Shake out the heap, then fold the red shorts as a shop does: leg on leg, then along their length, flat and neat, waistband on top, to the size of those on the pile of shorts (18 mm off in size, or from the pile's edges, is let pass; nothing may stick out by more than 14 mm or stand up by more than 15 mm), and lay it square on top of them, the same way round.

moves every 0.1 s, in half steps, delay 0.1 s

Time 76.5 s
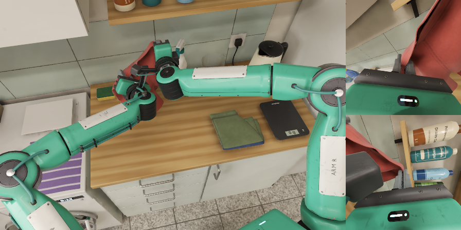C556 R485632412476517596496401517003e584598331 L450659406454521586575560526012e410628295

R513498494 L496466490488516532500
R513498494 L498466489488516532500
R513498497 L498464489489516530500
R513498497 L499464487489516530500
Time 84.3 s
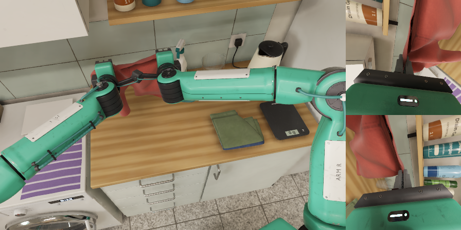C556 R487644408481536591493407535003e584599332 L443644398480535591508593465004e403612271

R505482466 L504480465
R511472458
hold
hold
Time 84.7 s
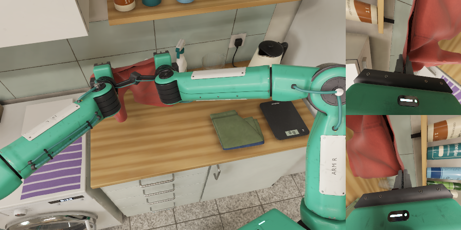C556 R487643405481537591492407536003e584598332 L442643395480537591508593464004e401612269

hold
hold
hold
hold
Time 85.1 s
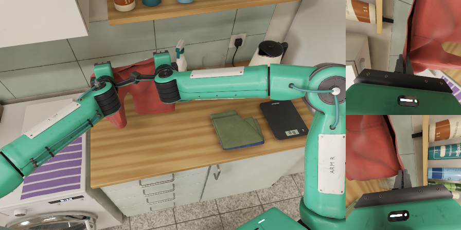C556 R486645407481538591492407537003e584599332 L442645397480538590508593463004e402613270

hold
hold
R503502503
hold
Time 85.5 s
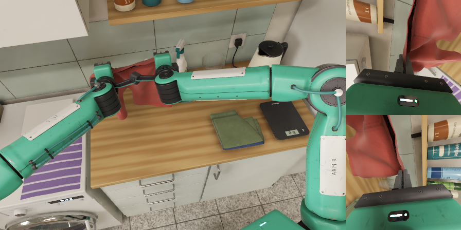C556 R486644406481537591492407536003e584598332 L442644396480537591508593463004e402612269

hold
hold
hold
hold
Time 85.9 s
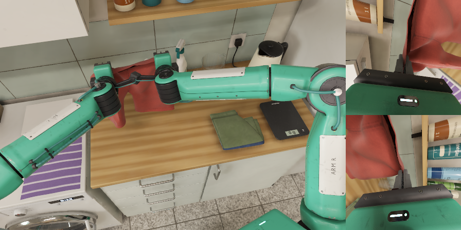C556 R486645406481537591492407536003e584599332 L442644396480537591508593463004e402612269

hold
hold
hold
hold
